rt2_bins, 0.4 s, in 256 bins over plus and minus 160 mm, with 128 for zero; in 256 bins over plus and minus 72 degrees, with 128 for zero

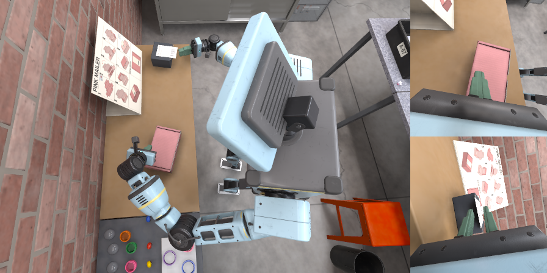R 488 -573 79, 88 47 -1, 1 0 100, 22. L 540 26 149, -5 -58 -81, -100 8 1, 0. Base. Camera 309 223 1092, -2 -29 -96, -99 -12 6

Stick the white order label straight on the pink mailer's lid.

0 144 128 126 128 128 128 204 128 128 128 128 128 128 255 128 128 128
